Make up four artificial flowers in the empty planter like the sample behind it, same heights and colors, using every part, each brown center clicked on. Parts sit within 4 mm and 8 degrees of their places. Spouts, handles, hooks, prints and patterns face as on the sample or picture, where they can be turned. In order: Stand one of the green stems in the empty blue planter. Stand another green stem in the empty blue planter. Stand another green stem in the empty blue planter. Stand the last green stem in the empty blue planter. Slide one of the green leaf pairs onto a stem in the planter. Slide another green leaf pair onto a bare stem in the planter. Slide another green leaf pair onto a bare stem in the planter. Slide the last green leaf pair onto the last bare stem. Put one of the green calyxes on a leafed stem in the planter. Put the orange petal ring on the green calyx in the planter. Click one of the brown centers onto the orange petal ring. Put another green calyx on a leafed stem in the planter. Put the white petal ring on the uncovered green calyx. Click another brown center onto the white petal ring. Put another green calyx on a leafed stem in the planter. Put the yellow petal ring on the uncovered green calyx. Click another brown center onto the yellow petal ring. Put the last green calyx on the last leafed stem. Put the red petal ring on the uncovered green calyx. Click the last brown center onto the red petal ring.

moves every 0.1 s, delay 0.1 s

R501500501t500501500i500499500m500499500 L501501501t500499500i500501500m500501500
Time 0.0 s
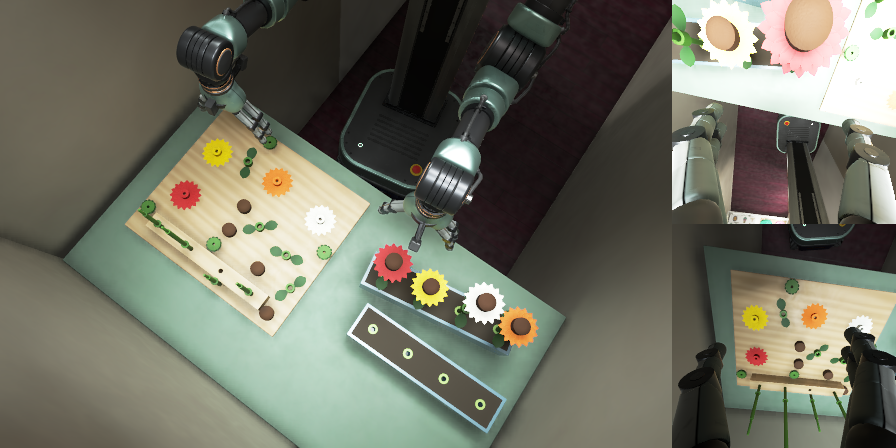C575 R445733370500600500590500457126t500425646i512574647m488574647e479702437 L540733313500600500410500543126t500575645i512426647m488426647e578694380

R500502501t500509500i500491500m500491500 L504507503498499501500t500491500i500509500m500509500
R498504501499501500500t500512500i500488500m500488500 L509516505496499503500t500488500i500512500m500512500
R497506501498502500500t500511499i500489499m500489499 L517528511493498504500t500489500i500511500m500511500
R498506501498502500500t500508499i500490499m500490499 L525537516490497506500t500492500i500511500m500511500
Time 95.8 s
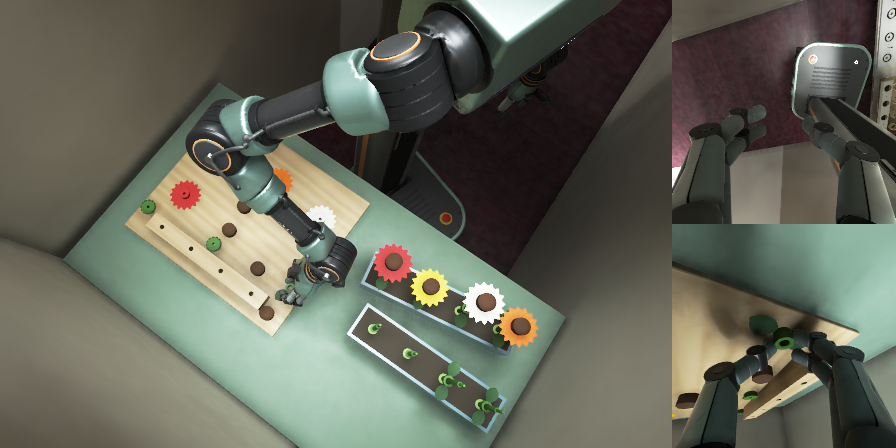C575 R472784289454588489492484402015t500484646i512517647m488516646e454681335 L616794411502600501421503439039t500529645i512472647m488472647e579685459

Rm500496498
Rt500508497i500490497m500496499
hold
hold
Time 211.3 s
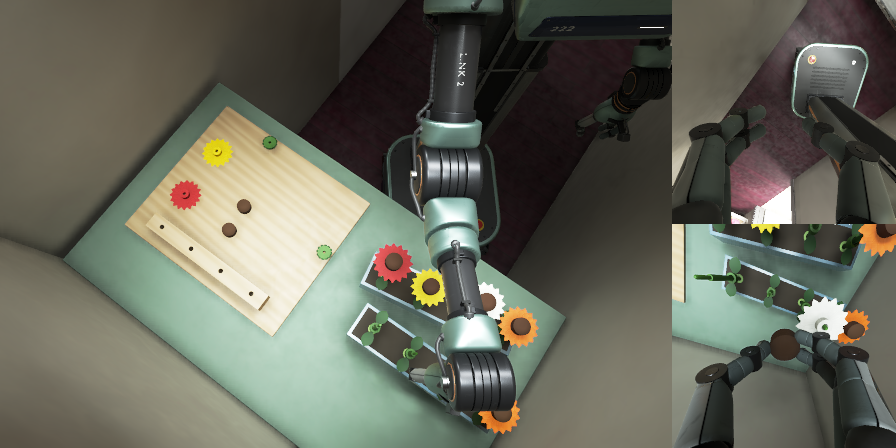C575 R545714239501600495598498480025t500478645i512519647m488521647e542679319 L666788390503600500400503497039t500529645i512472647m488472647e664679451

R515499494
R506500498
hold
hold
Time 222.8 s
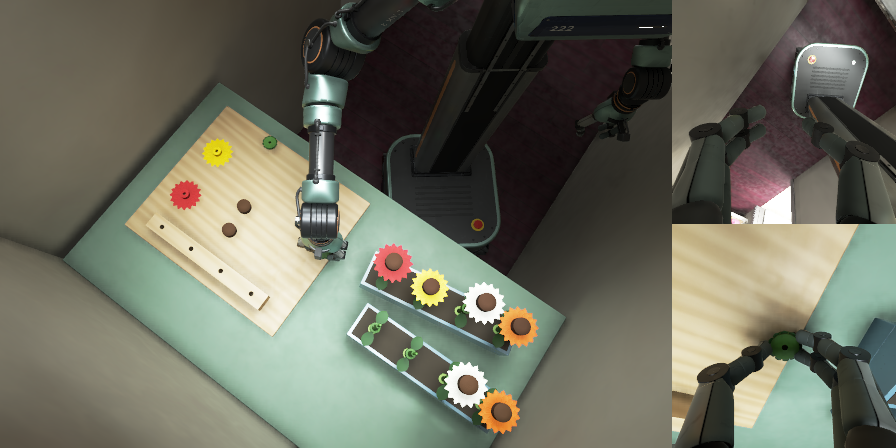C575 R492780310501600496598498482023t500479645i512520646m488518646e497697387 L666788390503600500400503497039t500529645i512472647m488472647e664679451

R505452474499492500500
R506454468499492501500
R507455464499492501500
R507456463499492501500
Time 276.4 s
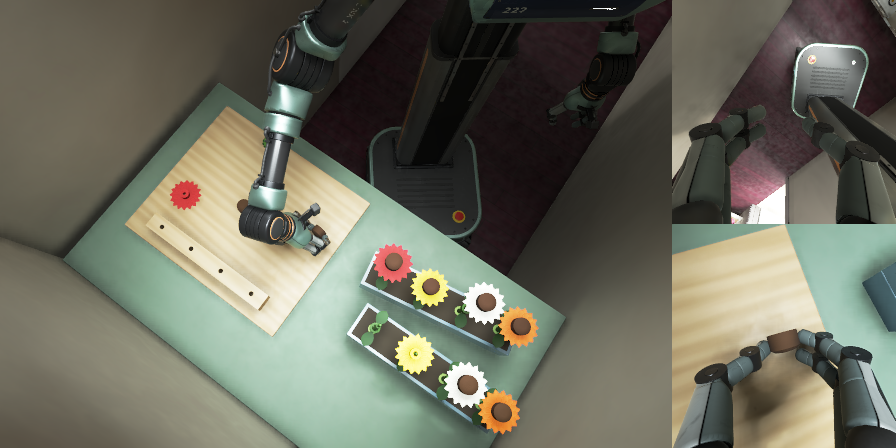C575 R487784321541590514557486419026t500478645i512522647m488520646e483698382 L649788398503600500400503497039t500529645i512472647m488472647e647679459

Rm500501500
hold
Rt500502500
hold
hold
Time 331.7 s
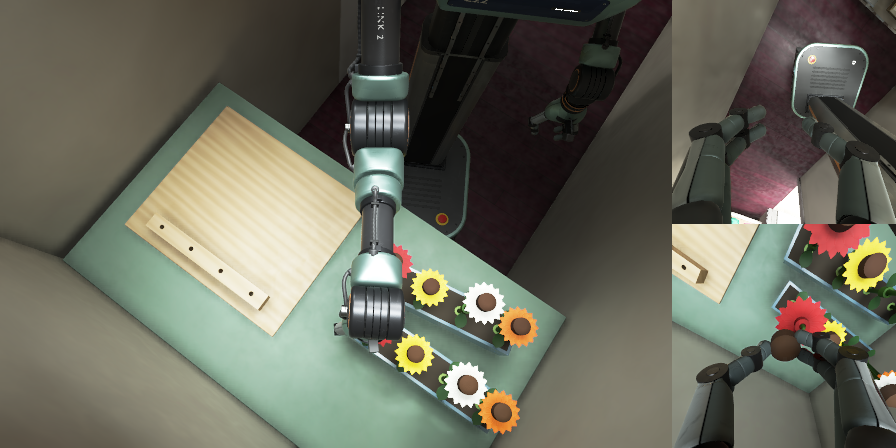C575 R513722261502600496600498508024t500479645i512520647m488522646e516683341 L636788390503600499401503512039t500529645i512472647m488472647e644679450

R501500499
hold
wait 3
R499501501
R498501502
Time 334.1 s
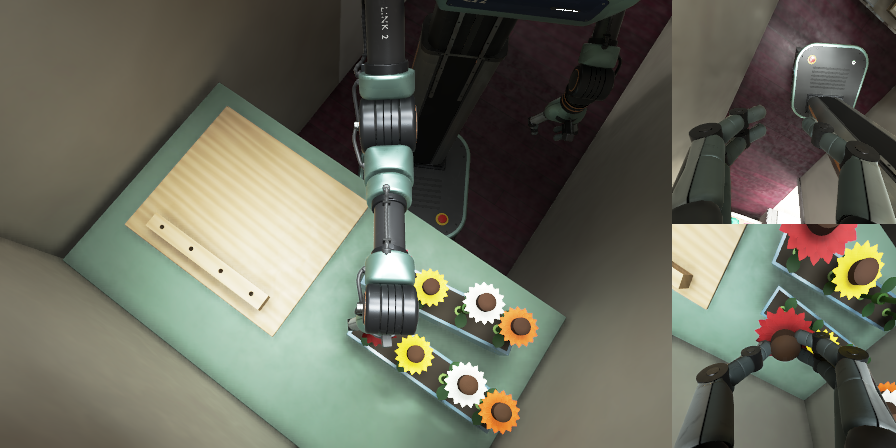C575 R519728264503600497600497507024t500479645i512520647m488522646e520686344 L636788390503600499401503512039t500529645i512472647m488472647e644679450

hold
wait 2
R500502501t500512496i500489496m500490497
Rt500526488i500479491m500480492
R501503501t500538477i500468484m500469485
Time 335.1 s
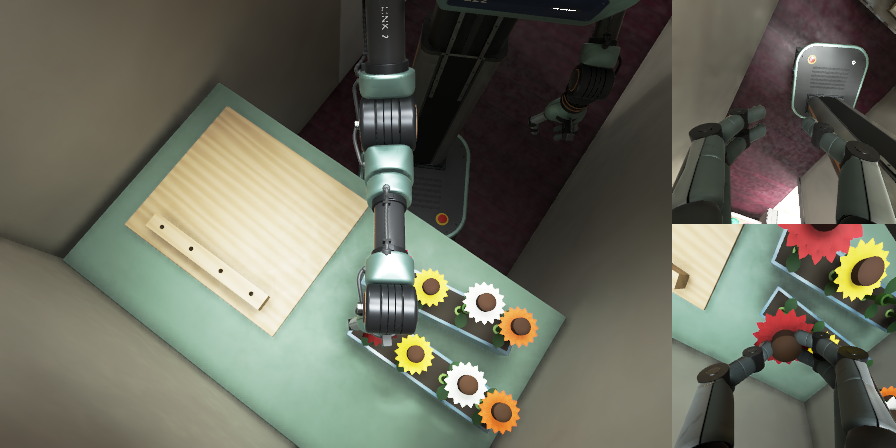C575 R519731264503600496600497507021t500481644i512519646m488521646e520686344 L636788390503600499401503512039t500529645i512472647m488472647e644679450

R499519502t500538476
R499523502
R499525502
R499525503
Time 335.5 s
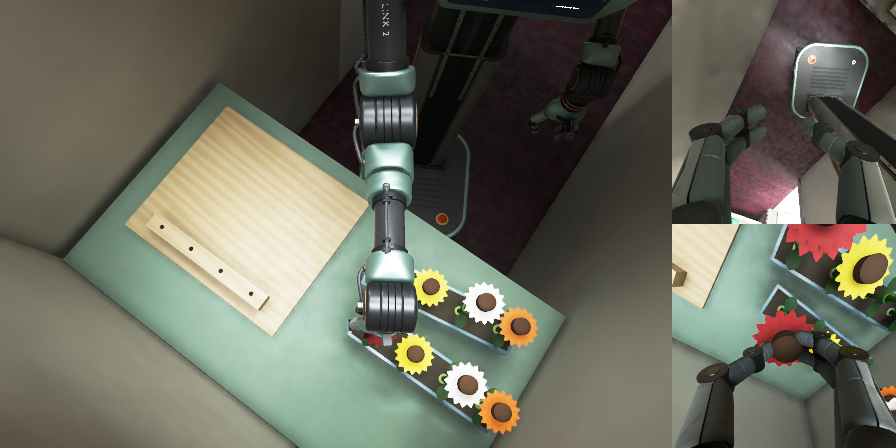C575 R519731264503600495600497507021t500482643i512519646m488521646e520686344 L636788391503600499401503512039t500529645i512472647m488472647e644679450

R499524503
R499515502
R499506502
R498499502
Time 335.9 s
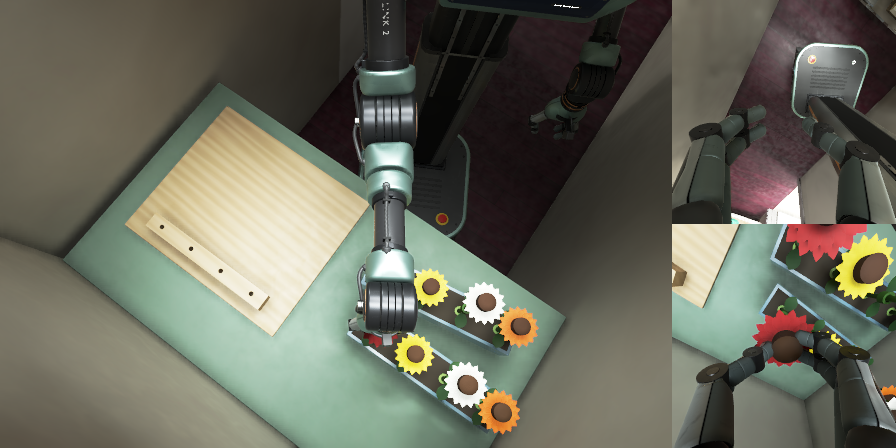C575 R519731264503600495600497507021t500482643i512519646m488521645e520686344 L636788391503600499401503512039t500529645i512472647m488472647e644679450

R499495502
R499495502
R500496501t500535479i500470486m500471487
R500499501t500530484i500474489m500475490
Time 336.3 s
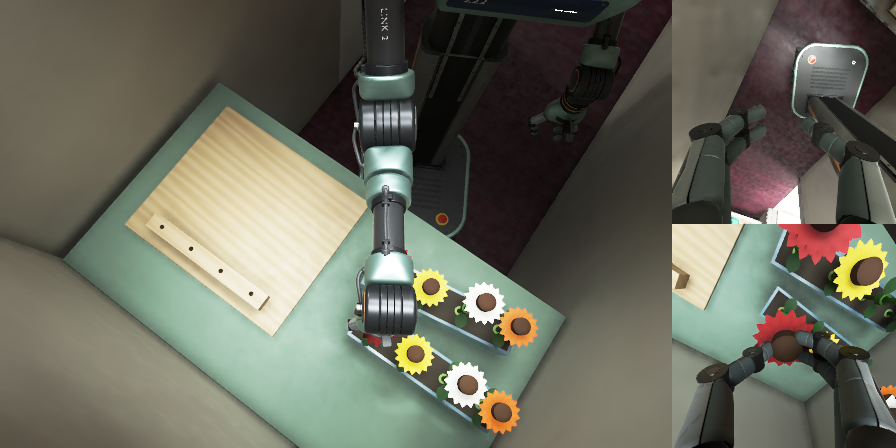C575 R519730264504600497600497507021t500482643i512519646m488521646e520686344 L636788390503600499401503512039t500529645i512472647m488472647e644679450

Rt500528486i500475490m500477491
Rt500522490i500481493m500482494
R499504500t500508497i500493498m500493498
R499506501t500500499i500501500m500501500
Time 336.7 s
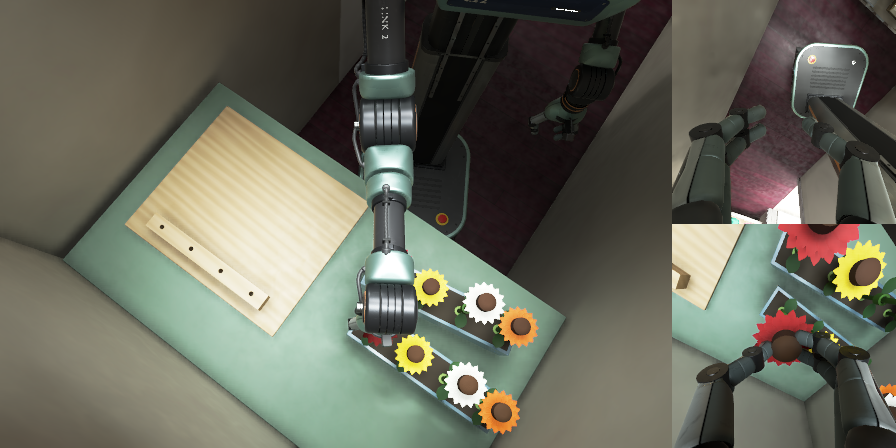C575 R519729264504600497600497507022t500481644i512519646m488521646e520686344 L636788390503600499401503512039t500529645i512472647m488472647e644679450

R499505501t500499500i500502500m500502500
Rt500498500i500503500m500503500
Rt500497500i500504500m500503500
Rt500486500i500515500m500512500
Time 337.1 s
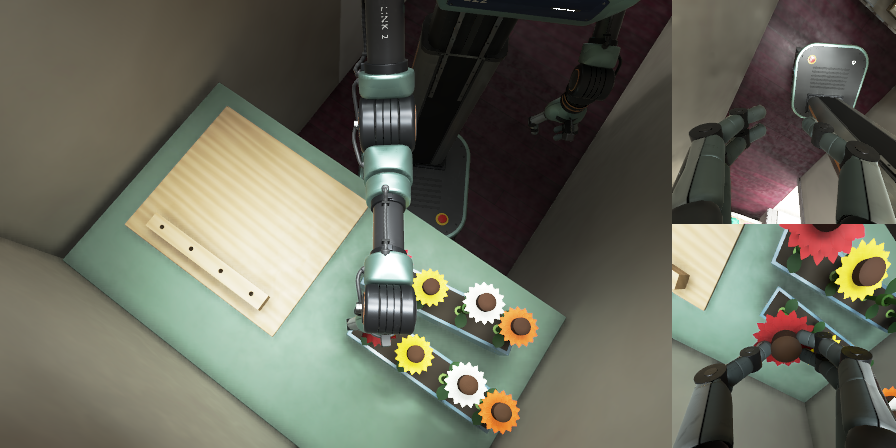C575 R519731264503600497600497507027t500478644i512522646m488524646e520686345 L636788390503600499401503512039t500529645i512472647m488472647e644679450

Rt500484501i500516500m500513500
R500499501i500512500
R500489501i500505500
R498479502499500500500
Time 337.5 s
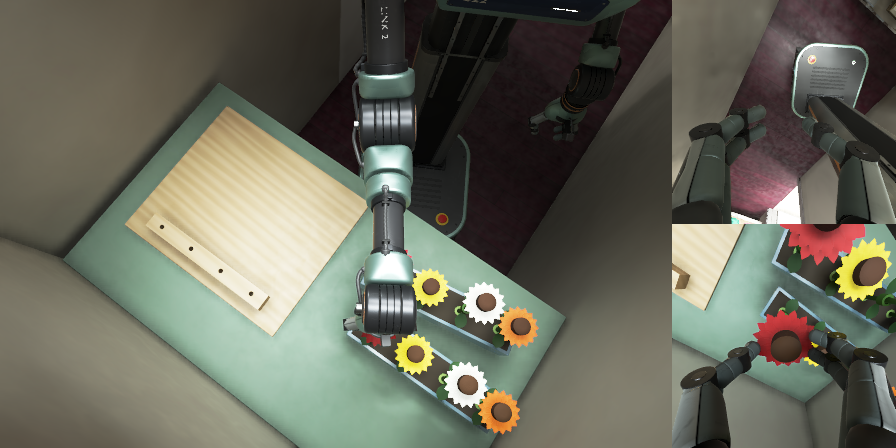C575 R519731264503600497600497507055t500463645i512536646m488536646e520686345 L636788390503600499401503512039t500529645i512472647m488472647e644679450

R493476509495500500500
R485478519491500500500
R477484531488500500500
R472489537486500500500
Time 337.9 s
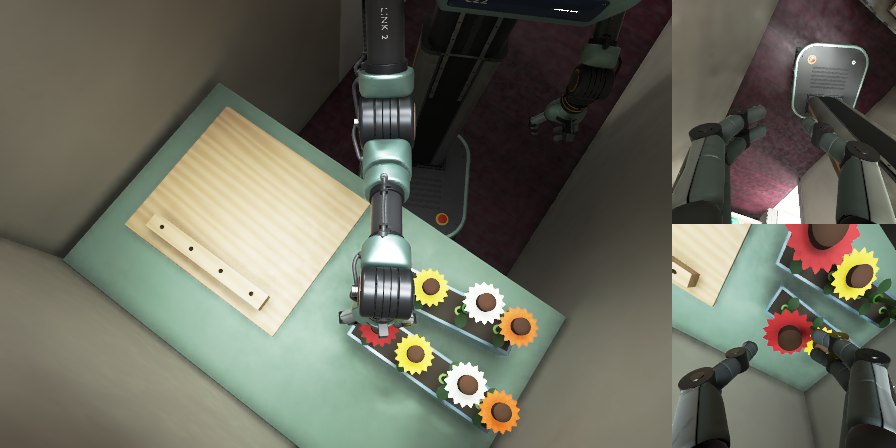C575 R516722268503599490600498508059t500462645i512538646m488538646e520690348 L636788390503600499401503512039t500529645i512472647m488472647e644679450

R471493539486500501500
R471493538486500501500
R477495530488500500500
R485497519492500500500
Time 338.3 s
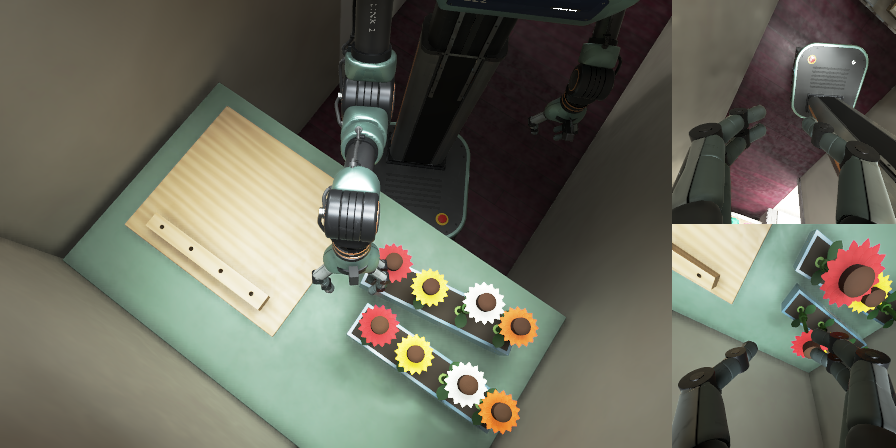C575 R504717283502595469600500508059t500461645i512538646m488538646e512703367 L636788390503600499401503512039t500529645i512472647m488472647e644679450

R493499510
hold
hold
R500501500500500500500
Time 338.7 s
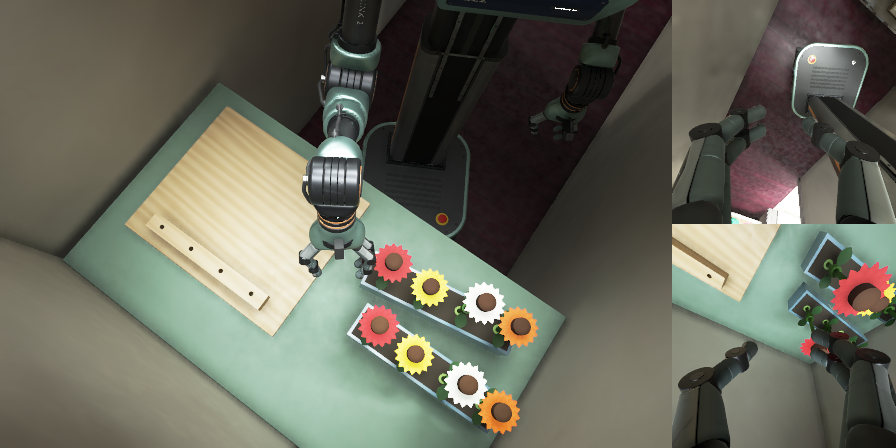C575 R500716288503593462600500508059t500461645i512538646m488538646e506706375 L636788390503600499401503512039t500529645i512472647m488472647e644679450

hold
hold
hold
hold
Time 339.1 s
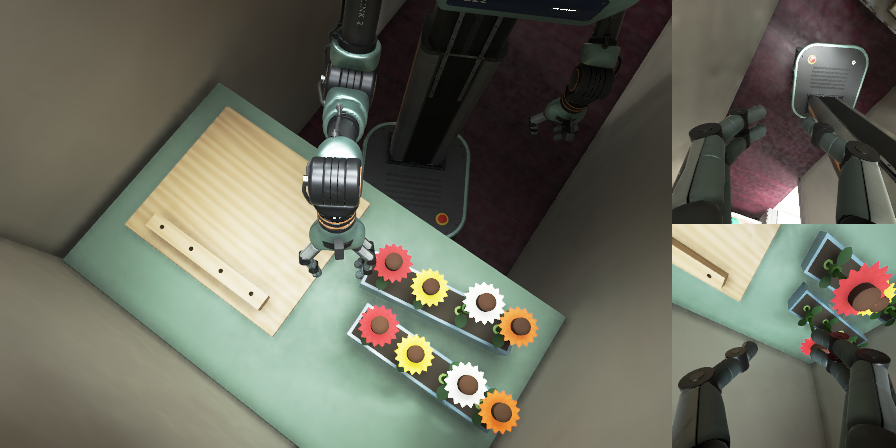C575 R500716288503593462600500508059t500461645i512538646m488538646e506706375 L636788390503600499401503512039t500529645i512472647m488472647e644679450

hold
hold
hold
hold
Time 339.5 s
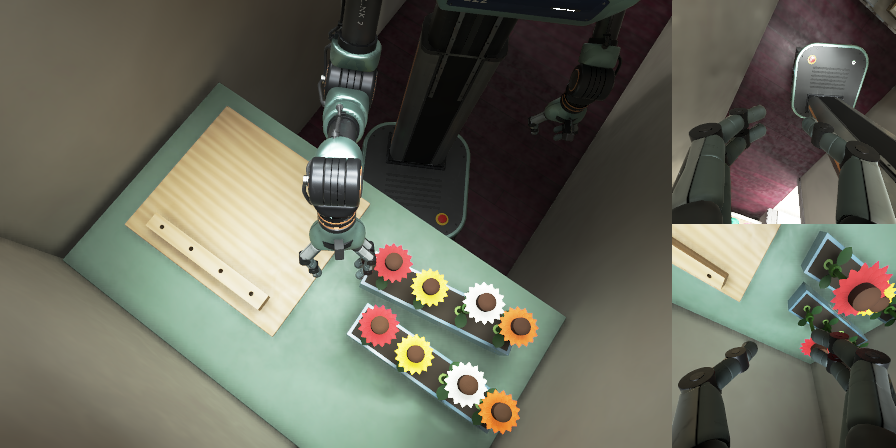C575 R500716288502593463600500508059t500461645i512538646m488538646e506706375 L636788390503600499401503512039t500529645i512472647m488472647e644679450

hold
hold
hold
hold
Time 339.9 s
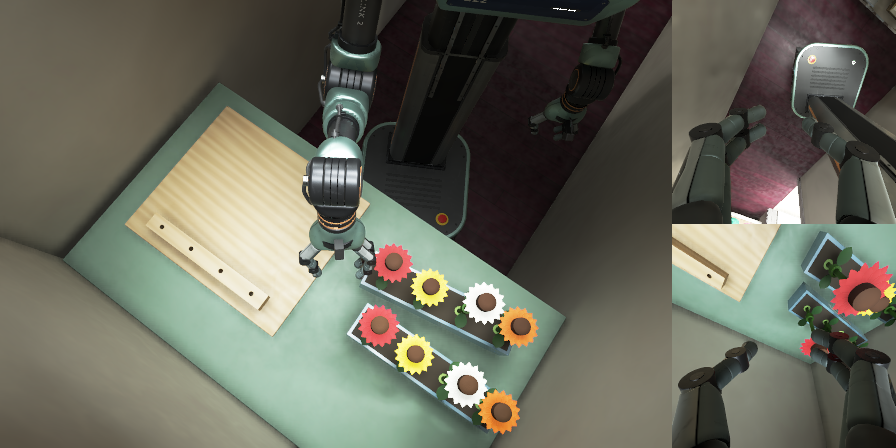C575 R500716288503593463600500508059t500461645i512538646m488538646e506706375 L636788390503600499401503512039t500529645i512472647m488472647e644679450

hold
hold
hold
hold
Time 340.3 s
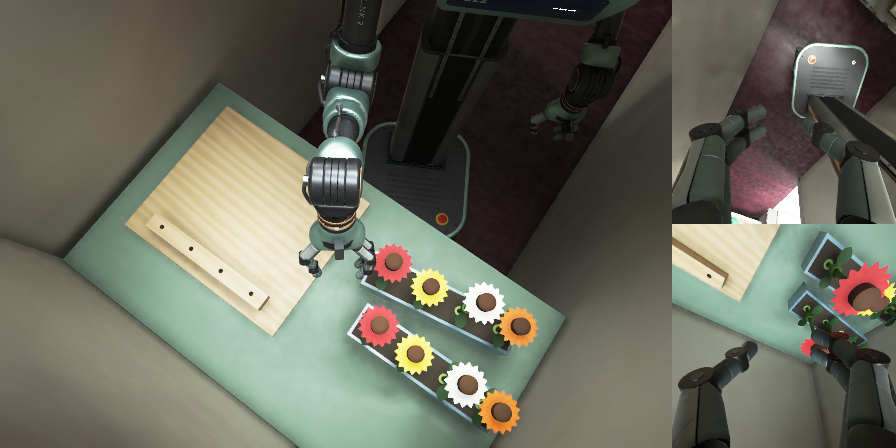C575 R500716288503593463600500508059t500461645i512538646m488538646e506706375 L636788390503600499401503512039t500529645i512472647m488472647e644679450

done
